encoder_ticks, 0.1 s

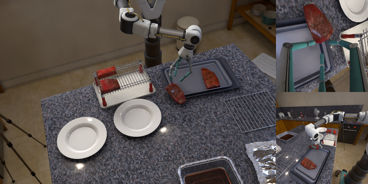R joints 91 3 -100 75 -103 98 22, 539 39 79, 17 -37 -91, -66 -73 18, 52, tips 0 -33 198, 28 16 198, -28 16 198. Torso joints 451. Base. Camera 1710 -300 1258, -68 6 -73, 16 98 -7
3081,2085,907,2904,876,3162,2297,52,0,-33,198,28,16,198,-28,16,198,451,0,0,2048

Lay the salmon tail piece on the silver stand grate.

3064,2019,890,2816,889,3220,2363,37,0,-22,197,15,9,196,-16,9,196,451,0,0,2048
